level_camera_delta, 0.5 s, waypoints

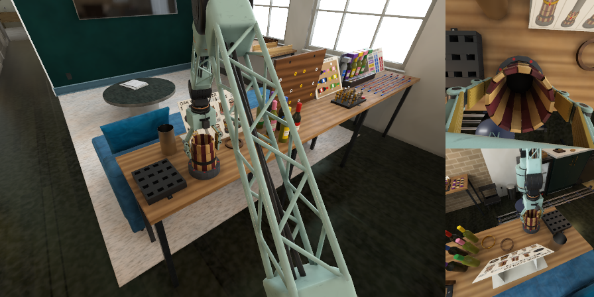R -101 692 914, 0 100 1, 88 0 48, 145. Base. Camera 810, 0 59 80, 100 0 0

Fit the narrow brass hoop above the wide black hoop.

R509359507500500500500 B500500500
